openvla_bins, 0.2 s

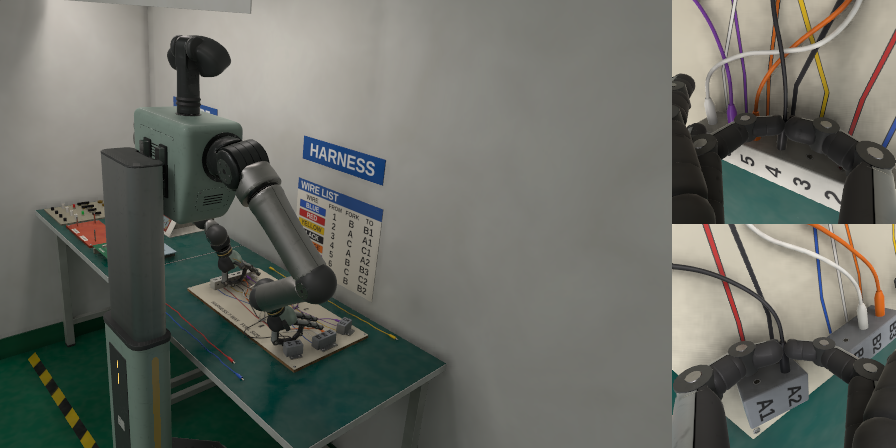R -138 375 1703, 30 75 58, 84 -50 21, 1, tips 0 -10 130, 23 96 135, 0 8 132, -23 96 135. L -376 227 2048, 25 80 55, -70 54 -47, 0, tips 0 10 129, 23 -78 145, 0 -7 132, -23 -78 145. Base. Camera 977, 9 -94 -34

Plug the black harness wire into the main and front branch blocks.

131 130 124 126 128 128 0 128 129 127 128 128 128 128 127 127 128 127 129 124 127 131 129 127 130 0 128 127 127 128 128 128 128 129 127 128 128 128 128 128 128
